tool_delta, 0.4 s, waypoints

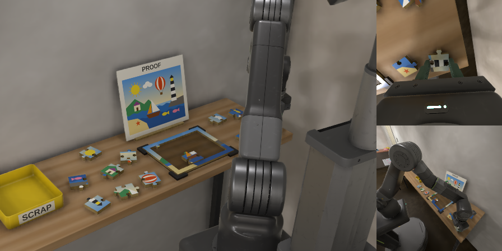R 314 800 1421, 0 100 0, 92 0 39, 47. Base. Camera 822, 2 49 87, 100 -5 0

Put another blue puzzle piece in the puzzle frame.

R501444465496504449494 B500500500
